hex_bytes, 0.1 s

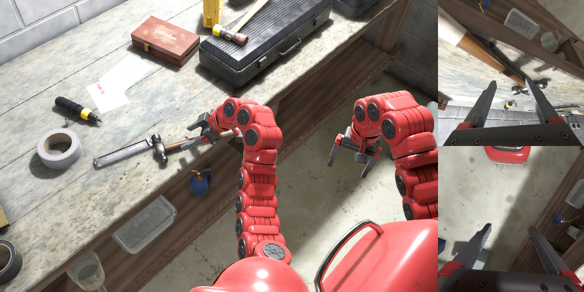R 365 935 616, 0 100 0, -92 0 40, 80. L -73 1006 766, -62 76 19, -21 8 -98, 60. Camera 1045, 2 81 59, 100 -2 0

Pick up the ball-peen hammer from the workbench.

80080080080080080000081D8038238017FF7F4402
